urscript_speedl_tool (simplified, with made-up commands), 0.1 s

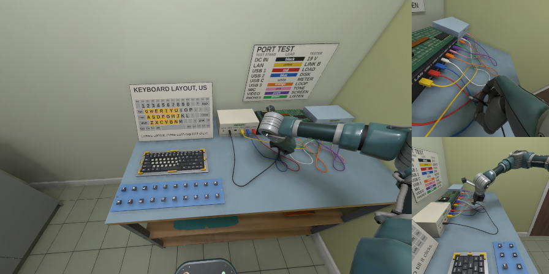R 338 500 422, 2 97 26, 99 1 -12, 0, tips 18 36 106, 19 55 108, 7 45 63, -10 42 56, -22 42 51. Base. Head -4 45. Camera 571, 0 71 70, 100 0 0

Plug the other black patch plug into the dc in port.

speedl(in_tool([0.136, -0.038, 0.088, 0.15, 0.00, -0.56]), a=5)
rq_move(255)
set_thumb([0.000, 0.000, 0.000])
set_index([0.000, 0.000, 0.000])
set_middle([0.000, 0.000, 0.000])
set_ring([0.000, 0.000, 0.000])
set_little([0.000, 0.000, 0.000])
set_base([0.000, 0.000, 0.00])
set_head([0.00, 0.00])
